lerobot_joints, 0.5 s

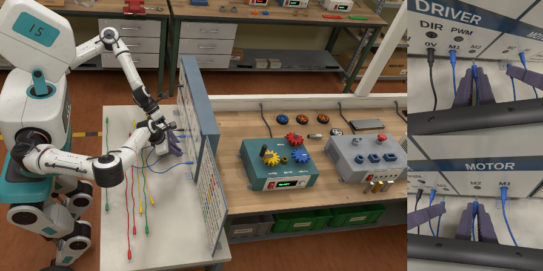R joints 108 33 -112 104 -111 53 -94, 591 -81 96, 57 22 -79, 0 -97 -26, 11. L joints 113 26 -126 103 -119 30 -70, 589 17 79, 57 -41 -71, -1 -86 50, 11. Torso joints 319. Base. Camera 353 -1101 1204, 23 69 -68, 97 -19 13
{"right_j1.pos": 108.2, "right_j2.pos": 33.3, "right_j3.pos": -111.5, "right_j4.pos": 104.2, "right_j5.pos": -111.3, "right_j6.pos": 52.5, "right_j7.pos": -93.5, "right_grip.pos": 9, "left_j1.pos": 113.4, "left_j2.pos": 26.0, "left_j3.pos": -125.6, "left_j4.pos": 103.4, "left_j5.pos": -119.4, "left_j6.pos": 29.9, "left_j7.pos": -69.7, "left_grip.pos": 9, "t1.pos": 318.7, "forward.pos": 0.0, "left.pos": 0.0, "turn_left.pos": 0.0}

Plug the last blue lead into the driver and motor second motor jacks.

{"right_j1.pos": 107.3, "right_j2.pos": 31.6, "right_j3.pos": -111.0, "right_j4.pos": 98.8, "right_j5.pos": -108.9, "right_j6.pos": 51.4, "right_j7.pos": -97.6, "right_grip.pos": 0, "left_j1.pos": 112.9, "left_j2.pos": 24.3, "left_j3.pos": -126.0, "left_j4.pos": 97.9, "left_j5.pos": -113.4, "left_j6.pos": 27.5, "left_j7.pos": -76.0, "left_grip.pos": 0, "t1.pos": 318.2, "forward.pos": 0.2, "left.pos": 0.0, "turn_left.pos": 0.0}
